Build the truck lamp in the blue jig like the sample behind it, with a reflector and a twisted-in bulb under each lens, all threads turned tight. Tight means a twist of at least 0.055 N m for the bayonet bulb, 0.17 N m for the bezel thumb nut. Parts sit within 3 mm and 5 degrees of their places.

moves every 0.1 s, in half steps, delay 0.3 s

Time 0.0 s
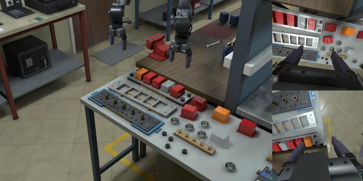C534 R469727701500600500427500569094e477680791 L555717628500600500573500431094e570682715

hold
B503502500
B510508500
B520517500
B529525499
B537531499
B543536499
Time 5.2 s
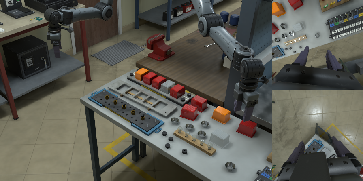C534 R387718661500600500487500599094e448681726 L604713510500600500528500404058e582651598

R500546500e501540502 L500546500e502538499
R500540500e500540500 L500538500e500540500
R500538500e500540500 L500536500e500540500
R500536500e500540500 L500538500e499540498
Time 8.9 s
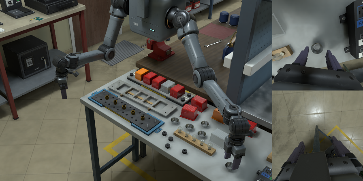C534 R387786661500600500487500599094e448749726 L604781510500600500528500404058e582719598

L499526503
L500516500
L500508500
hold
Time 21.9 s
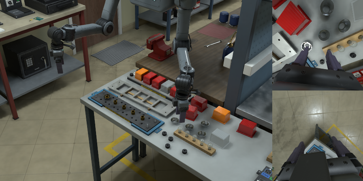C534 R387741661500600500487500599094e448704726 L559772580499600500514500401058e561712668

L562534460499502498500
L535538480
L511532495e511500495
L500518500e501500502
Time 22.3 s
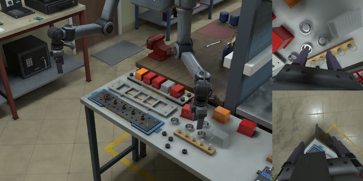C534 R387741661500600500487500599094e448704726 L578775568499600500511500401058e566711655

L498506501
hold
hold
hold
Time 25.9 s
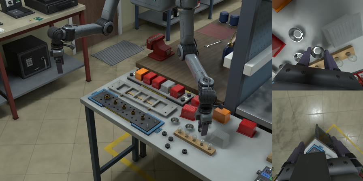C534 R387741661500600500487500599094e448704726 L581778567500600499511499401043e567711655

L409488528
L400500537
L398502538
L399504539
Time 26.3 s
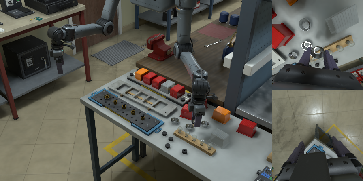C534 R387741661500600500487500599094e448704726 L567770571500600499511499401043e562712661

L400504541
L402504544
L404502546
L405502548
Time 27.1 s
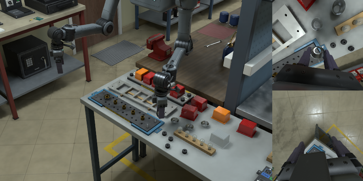C534 R387741661500600500487500599094e448704726 L523771591500600499511499401043e565712671

L409504559
L411502561
L413502561
L416504565
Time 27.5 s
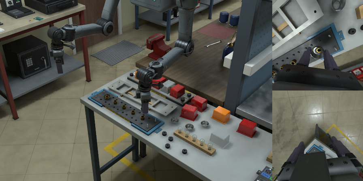C534 R387741661500600500487500599094e448704726 L503772603500600499511499401043e565712669

L417504566
L418502568
L420504568
L428510566
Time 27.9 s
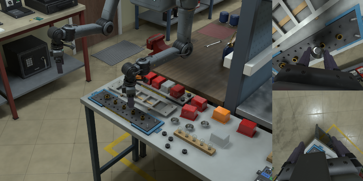C534 R387741661500600500487500599094e448704726 L484772618500600499511499401043e561712665

L441514555
L460518538
L480518520
L493512507
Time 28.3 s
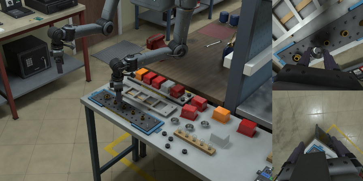C534 R387741661500600500487500599094e448704726 L468774632500600500511500401043e553711662

hold
hold
hold
L501504502
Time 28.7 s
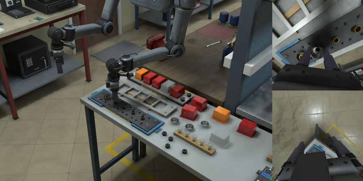C534 R387741661500600500487500599094e448704726 L465777634500600500511500401043e551711662

L500506500
L500510500
L500512500
L500516500
L500518500
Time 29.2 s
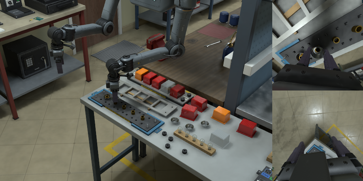C534 R387741661500600500487500599094e448704726 L465778634500600500511500401043e551711662

L500518500
L500514500
L500508500
hold
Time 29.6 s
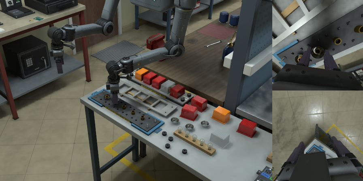C534 R387741661500600500487500599094e448704726 L466782634500600500511500401043e551711662

hold
L502500499500500500510
L502500499500500500509
L500500500
hold
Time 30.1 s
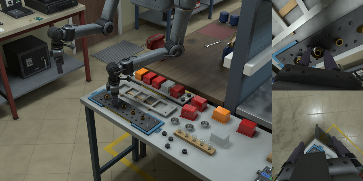C534 R387741661500600500487500599094e448704726 L465783634500600500511500401043e550711662

hold
hold
hold
hold
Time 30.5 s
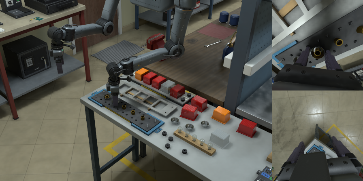C534 R387741661500600500487500599094e448704726 L466783634500600500511500401052e550711662

L500488500
L502474496500500500506
L519460481
L539456465
L561472446
L575490435
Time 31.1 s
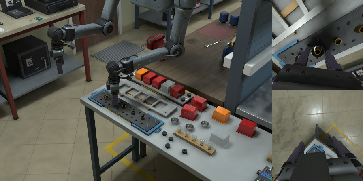C534 R387741661500600500487500599094e448704726 L466779634499600500511500401052e552711662

L582498432
L586498434
L588498438
L591498441
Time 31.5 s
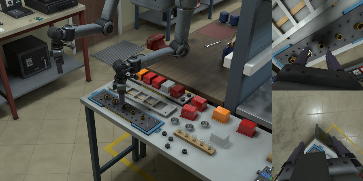C534 R387741661500600500487500599094e448704726 L480774621499600500511500401058e561712665

L593498444
L595498448
L597498451
L598498456
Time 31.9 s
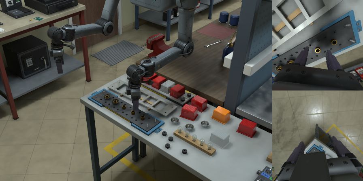C534 R387741661500600500487500599094e448704726 L500773607499600500511500401058e566712670

L601498461
L600498463
L602498467
L604498473
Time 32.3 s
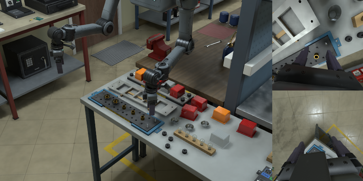C534 R387741661500600500487500599094e448704726 L522773597499600500511500401058e566711676

L606498476
L607496481
L607498485
L607498488
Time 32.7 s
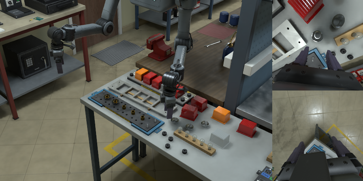C534 R387741661500600500487500599094e448704726 L545772590499600500511500401058e563711678

L607500492
L605506496
L593522499
L575536501
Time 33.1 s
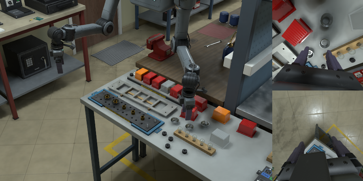C534 R387741661500600500487500599094e448704726 L569772587499600500511500401058e559711675

L546536501
L521528503
L507516500
hold
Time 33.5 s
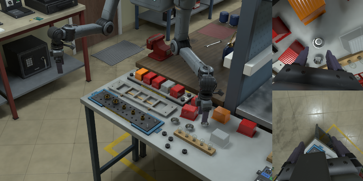C534 R388741661500600500487500599094e448704726 L587778587499600500511500401058e562712671

hold
hold
hold
hold
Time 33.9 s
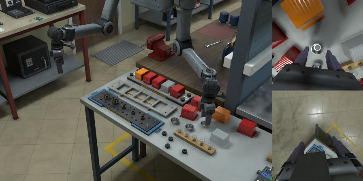C534 R387741661500600500487500599094e448704726 L589781587500600500511500401058e563712671

L498512501
L498526501e507500503
L501530502e507500500
L500526500e509500499
L501516497e506500498
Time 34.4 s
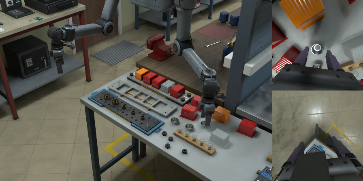C534 R387741661500600500487500599094e448704726 L589783587500600500511500401058e564712672

hold
L500500500
L500500500500502500484
hold
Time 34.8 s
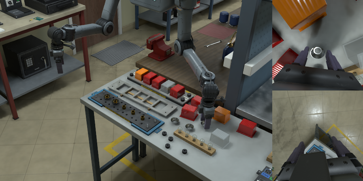C534 R387741661500600500487500599094e448704726 L589787587500600500511500401058e565712671

L500498500500500500500
hold
hold
hold
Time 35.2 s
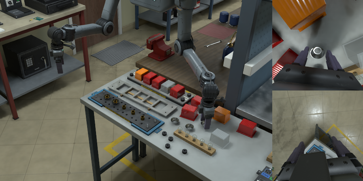C534 R387741661500600500487500599094e448704726 L589787587500600500511500401058e565712671

hold
L500500500500500500497
hold
L500500500500500500496
L500500500500500500509
L500498500
L500488500
L494476499
L477460494
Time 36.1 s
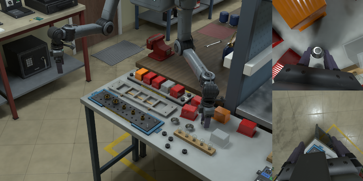C534 R387741661500600500487500599094e448704726 L589787587500600500511500401043e565712671

L453448490
L426452486
L408464486
L400470489
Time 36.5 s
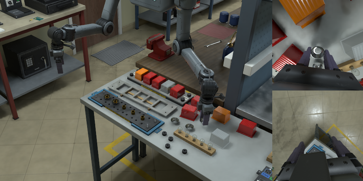C534 R387741661500600500487500599094e448704726 L583779586500600499511500401043e562712672

L399472492
L398480497
L397492503
L394500509
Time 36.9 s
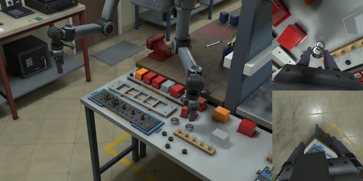C534 R387741661500600500487500599094e448704726 L562771584500600500511500401043e561712673

L393502515
L394504521
L399504528
L400504534
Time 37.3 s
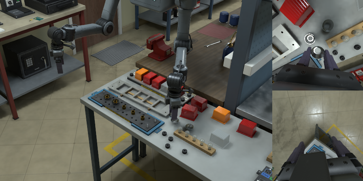C534 R387741661500600500487500599094e448704726 L539770585500600500511500401043e563712672

L401504538
L405504545
L408504550
L410504556
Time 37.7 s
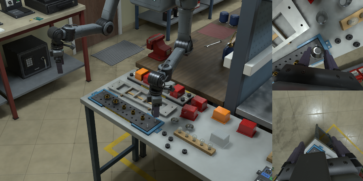C534 R387741661500600500487500599094e448704726 L516771593500600500511500401043e564712669

L413504561
L417504566
L422504567
L432510564
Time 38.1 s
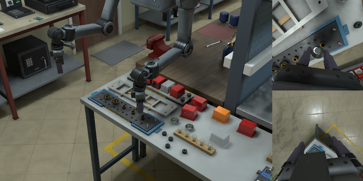C534 R387741661500600500487500599094e448704726 L496772605500600500511500401043e563712666

L443516556
L463518538
L481518519
L493512507
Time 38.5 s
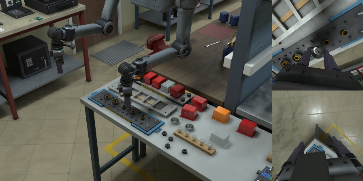C534 R387741661500600500487500599094e448704726 L481774619500600500511500401043e560712664

hold
hold
hold
L502502499
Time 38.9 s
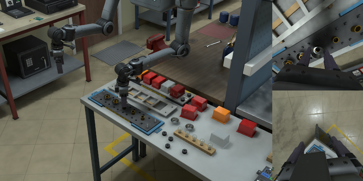C534 R387741661500600500487500599094e448704726 L479777622500600500511500401043e559712664

L500506500
L500510500
L500512500
L500516500
L500518500
L500518500
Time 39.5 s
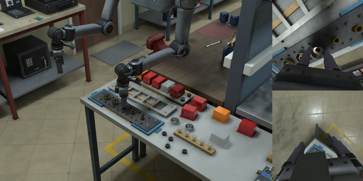C534 R387741661500600500487500599094e448704726 L479779622500600500511500401043e558712664

L500514500
L500508500
L500502500
hold
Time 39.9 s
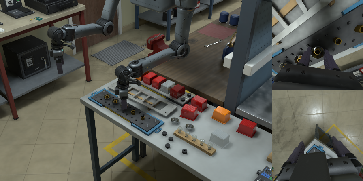C534 R387741661500600500487500599094e448704726 L479782622500600500511500401043e558712663

hold
L500500500500500500510
L500500500500500500509
hold
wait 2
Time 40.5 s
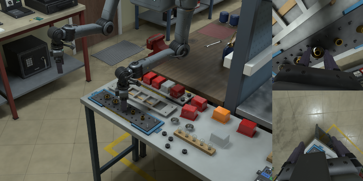C534 R387741661500600500487500599094e448704726 L479783622500600500511500401043e558712663

hold
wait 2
L500488500
L505474497500500500506
L520462482
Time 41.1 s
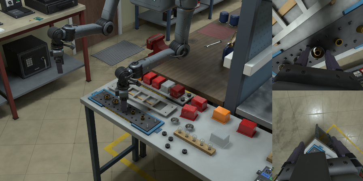C534 R387741661500600500487500599094e448704726 L479783622500600500511500401052e558712663

L538456466
L561470446
L577490435
L586498434
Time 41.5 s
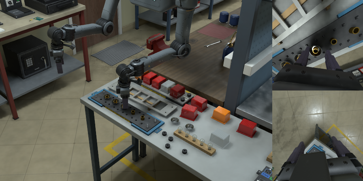C534 R387741661500600500487500599094e448704726 L483775618499600500511500401052e561712665

L588498438
L591498441
L593498444
L595498448
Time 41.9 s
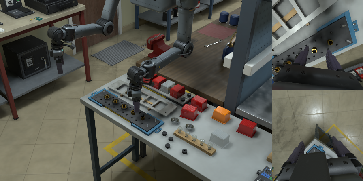C534 R387741661500600500487500599094e448704726 L501774604499600500511500401058e564712669

L596496454
L599496457
L599498462
L602498467
